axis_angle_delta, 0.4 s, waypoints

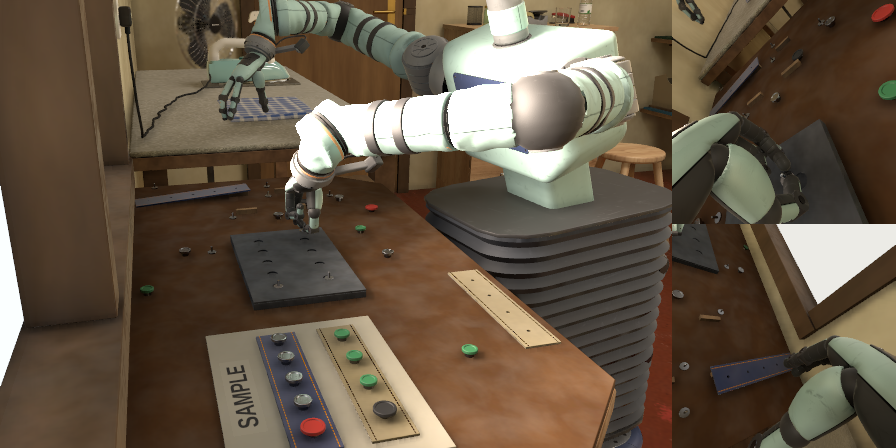R 521 -296 163, 0 0 -100, 91 42 0, 81, tips 13 -10 103, 18 89 104, 3 90 105. L 554 71 36, 0 0 -100, -13 99 0, 3, tips 15 -27 91, 16 -47 92, 6 -37 56. Base. Camera 927 990 406, -40 -85 -34, -91 42 0

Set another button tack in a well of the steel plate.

right position: 0.0 0.0 0.0; rotation: -0.99 0.11 0.03 0.1; thumb: 0.0 0.0 0.0
left position: -0.2 -0.1 -1.3; rotation: -0.28 -0.55 0.79 0.6; gripper: 0.0; thumb: 0.0 -0.3 -0.1; index: 0.0 0.3 -0.2; middle: 0.0 0.0 0.0
base: 0.0 0.0 0.0
